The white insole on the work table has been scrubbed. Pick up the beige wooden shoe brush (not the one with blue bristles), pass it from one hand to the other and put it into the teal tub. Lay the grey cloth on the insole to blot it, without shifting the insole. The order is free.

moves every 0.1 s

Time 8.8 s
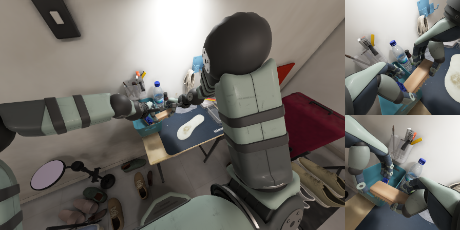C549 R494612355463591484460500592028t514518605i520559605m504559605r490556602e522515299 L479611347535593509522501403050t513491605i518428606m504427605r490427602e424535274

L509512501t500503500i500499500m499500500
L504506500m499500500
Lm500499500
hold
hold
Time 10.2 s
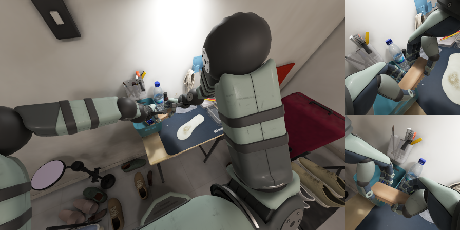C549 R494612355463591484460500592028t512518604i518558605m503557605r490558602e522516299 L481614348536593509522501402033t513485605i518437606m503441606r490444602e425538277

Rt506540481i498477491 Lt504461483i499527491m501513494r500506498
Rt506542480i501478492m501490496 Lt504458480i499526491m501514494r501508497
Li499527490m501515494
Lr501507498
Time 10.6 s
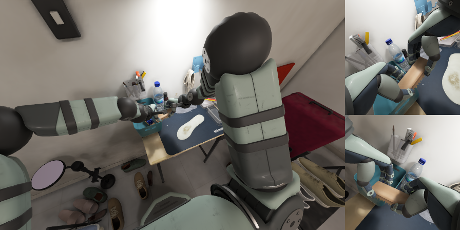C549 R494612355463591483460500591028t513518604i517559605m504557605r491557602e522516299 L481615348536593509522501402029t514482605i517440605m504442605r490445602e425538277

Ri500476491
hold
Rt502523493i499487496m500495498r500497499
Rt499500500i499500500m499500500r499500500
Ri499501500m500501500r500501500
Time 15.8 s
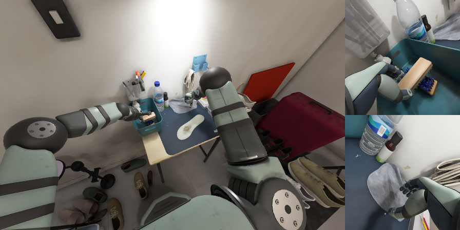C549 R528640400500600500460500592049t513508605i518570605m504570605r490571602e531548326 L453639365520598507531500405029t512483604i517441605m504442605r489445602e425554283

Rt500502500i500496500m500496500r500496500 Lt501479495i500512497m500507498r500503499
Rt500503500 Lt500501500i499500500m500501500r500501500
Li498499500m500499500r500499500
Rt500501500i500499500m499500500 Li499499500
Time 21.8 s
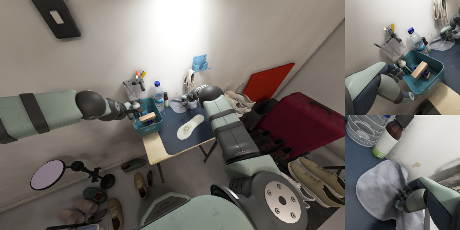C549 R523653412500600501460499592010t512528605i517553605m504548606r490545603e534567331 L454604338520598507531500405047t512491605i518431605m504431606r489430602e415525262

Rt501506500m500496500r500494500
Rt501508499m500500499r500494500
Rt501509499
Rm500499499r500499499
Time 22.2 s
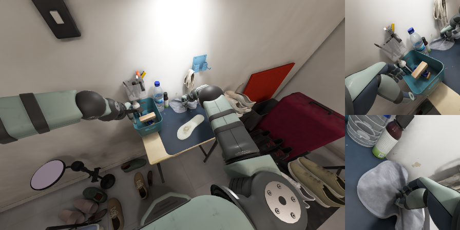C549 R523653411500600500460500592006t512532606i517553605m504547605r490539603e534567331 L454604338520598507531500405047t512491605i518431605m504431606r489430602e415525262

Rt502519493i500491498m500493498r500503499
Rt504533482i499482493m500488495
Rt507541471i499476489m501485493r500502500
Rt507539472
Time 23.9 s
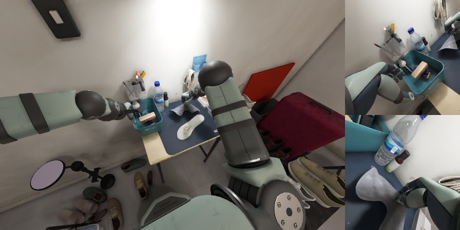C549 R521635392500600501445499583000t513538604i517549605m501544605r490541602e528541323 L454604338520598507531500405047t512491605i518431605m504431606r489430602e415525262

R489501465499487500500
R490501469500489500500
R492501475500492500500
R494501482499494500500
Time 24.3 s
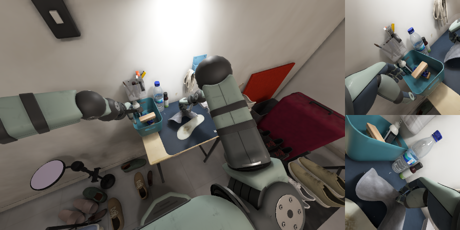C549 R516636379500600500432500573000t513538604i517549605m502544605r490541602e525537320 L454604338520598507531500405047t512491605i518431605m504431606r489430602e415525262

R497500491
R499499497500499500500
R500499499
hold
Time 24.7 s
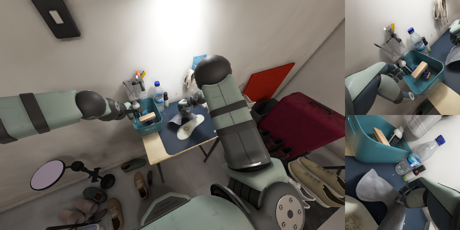C549 R515636377500600500430500571000t513538604i517549605m502544605r490541602e524537319 L454604338520598507531500405047t512491605i518431605m504431606r489430602e415525262

hold
hold
hold
hold
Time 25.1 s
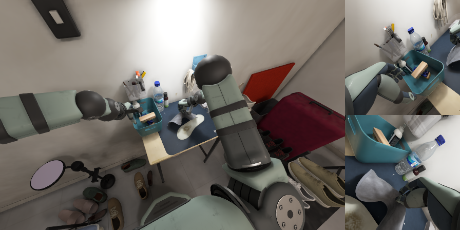C549 R516636377500600500430500571000t513538604i517549605m502544605r490541602e524537319 L454604338520598507531500405047t512491605i518431605m504431606r489430602e415525262

hold
R506503492
R513506486
R520508481
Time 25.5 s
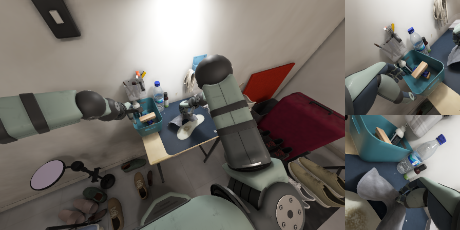C549 R518637375500600500430500571000t513538604i517549605m502544605r490541602e525537320 L454604338520598507531500405047t512491605i518431605m504431606r489430602e415525262

R523509478500501500500
R523509476
R523508476e509503504
R519513479
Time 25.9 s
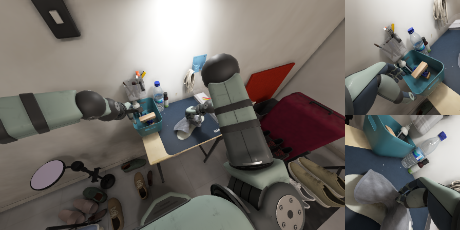C549 R528641365500600500430500572000t513538604i517549605m502544605r490541602e530537321 L454604338520598507531500405047t512491605i518431605m504431606r489430602e415525262

R514519485
R506520492
R500516498
R498509500
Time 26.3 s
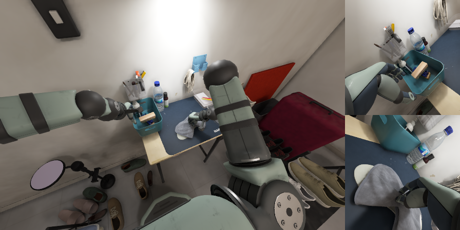C549 R531649362500600500430500572000t513538604i517549605m502544605r490541602e532542324 L454604338520598507531500405047t512491605i518431605m504431606r489430602e415525262

hold
hold
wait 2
Rt505533478i499481491m503489494r500502500
Rt502514492i500493497m502500498r499509501
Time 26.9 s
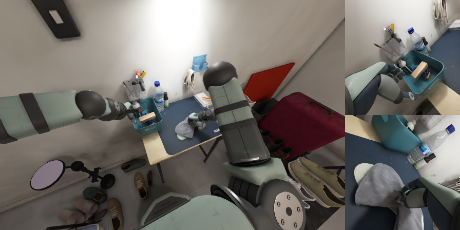C549 R531650362500600500430500572000t513538604i518549605m501544605r490541602e532543325 L454604338520598507531500405047t512491605i518431605m504431606r489430602e415525262

Rt500488500i500507500m501512500r499518501
Rt499479501i500512501m501516501r498520501
Rt499476501i499514501m502517500r501512499
Rt499484501i500509501m501511500r501506499
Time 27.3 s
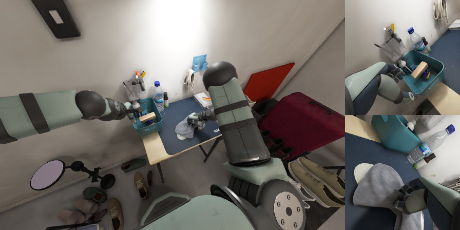C549 R531650362500600500430500572024t513522605i518559605m502558605r488560603e532543325 L454604338520598507531500405047t512491605i518431605m504431606r489430602e415525262

Rt500494500i500503500m501504500
hold
Rt500501500i500499500r500501500
hold
R500495499
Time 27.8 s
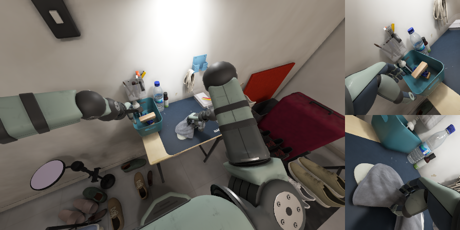C549 R531650362500600500430500572033t512517605i518562605m503562605r489562602e532543325 L454604338520598507531500405047t512491605i518431605m504431606r489430602e415525262

R500486499
R500474499
R500463499
R504456501
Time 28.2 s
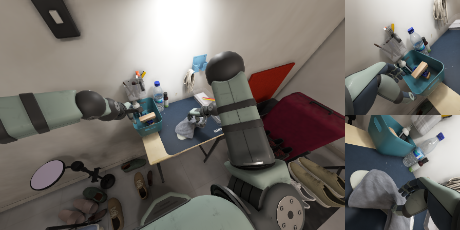C549 R531638362500600500430500572033t512517605i518562605m503562605r489562602e532535321 L454604338520598507531500405047t512491605i518431605m504431606r489430602e415525262

R511452503
R518453507
R524458510e513482488
R526464511
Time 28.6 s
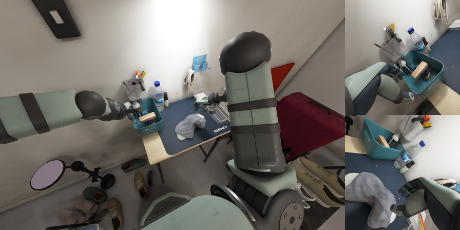C549 R540619366500600500430500572033t512517605i518562605m503562605r489562602e536524313 L454604338520598507531500405047t512491605i518431605m504431606r489430602e415525262

R523471509
R518477507
R512483504
R508489502
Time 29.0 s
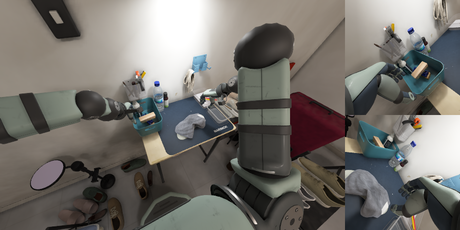C549 R547611369500600500430500572033t512517605i518562605m503562605r489562602e541520311 L454604338520598507531500405047t512491605i518431605m504431606r489430602e415525262

hold
hold
hold
hold
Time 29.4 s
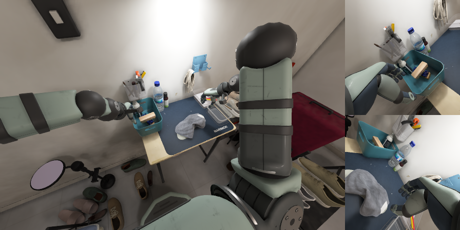C549 R547610369500600500430500572033t512517605i518562605m503562605r489562602e542520310 L454604338520598507531500405047t512491605i518431605m504431606r489430602e415525262

hold
hold
hold
hold
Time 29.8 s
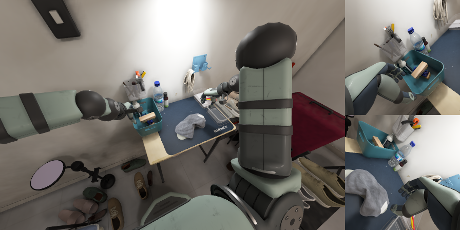C549 R547610369500600500430500572033t512517605i518562605m503562605r489562602e542520310 L454604338520598507531500405047t512491605i518431605m504431606r489430602e415525262

done
